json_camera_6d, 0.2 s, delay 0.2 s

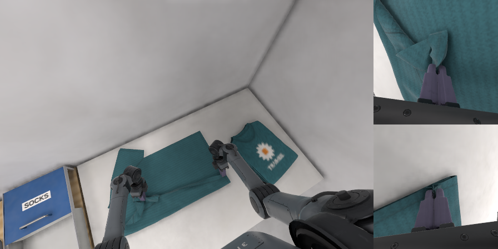R 221 299 946, 28 82 49, 36 38 -85, 4. L -250 416 885, 9 82 56, 6 -57 82, 4. Base. Head -27 65. Camera 1008, 0 -42 -91
{"right": {"position": [0.221, 0.299, 0.946], "rotation": [0.888, -0.418, 0.189, 0.362, 0.385, -0.849], "gripper": 0.004}, "left": {"position": [-0.250, 0.416, 0.885], "rotation": [-0.994, 0.040, 0.103, 0.062, -0.565, 0.823], "gripper": 0.004}, "base": [0.000, 0.000, 0.000], "head": [-0.479, 1.142]}

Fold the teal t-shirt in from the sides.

{"right": {"position": [0.222, 0.299, 0.941], "rotation": [0.888, -0.417, 0.191, 0.367, 0.398, -0.841], "gripper": 0.000}, "left": {"position": [-0.246, 0.416, 0.871], "rotation": [-0.995, 0.053, 0.083, 0.038, -0.570, 0.820], "gripper": 0.000}, "base": [0.000, 0.000, 0.000], "head": [-0.479, 1.142]}
